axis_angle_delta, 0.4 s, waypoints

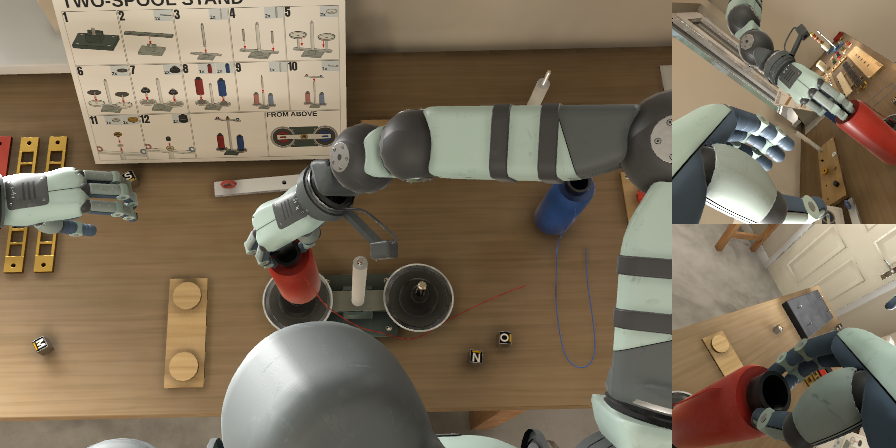R 369 89 1053, 0 -1 -100, -25 97 -1, 25, tips 12 22 104, 20 60 106, 5 59 105, -8 36 47. L 383 284 1136, 9 -41 -91, -18 89 -42, 45, tips 13 -11 105, 18 -68 106, 3 -68 106, -10 -69 102. Base. Camera 77 30 1935, 35 0 -94, -3 -100 -1

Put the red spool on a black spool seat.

right position: 0.3 0.0 -1.3; rotation: 0.32 -0.83 -0.46 0.3; gripper: 1.1; thumb: 0.4 3.1 -1.3; index: -0.3 -2.0 -0.6; middle: 0.0 -1.3 -0.5; ring: 0.0 0.0 0.0
left position: -0.1 -0.1 0.0; rotation: 0.93 -0.33 -0.15 0.1; gripper: 4.5; thumb: 0.0 0.0 0.0; index: 0.0 0.0 0.0; middle: 0.0 0.0 0.0; ring: 0.0 0.0 0.0
base: 0.0 0.0 0.0
